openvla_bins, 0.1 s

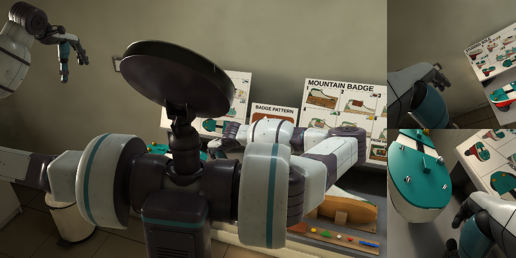R 113 158 1726, 12 81 57, -47 -46 75, 13, tips 24 35 133, 26 82 135, 9 55 93. L -421 -212 1353, 11 82 56, -24 56 -79, 119, tips 21 14 152, 30 -130 154, 6 -130 154. Base. Camera 1216, -10 -82 -56

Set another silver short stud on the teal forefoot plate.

138 139 134 130 144 140 28 128 128 128 128 128 128 128 128 128 128 128 128 128 128 128 255 128 128 128 128 128 128 128 128 128 128 128 128
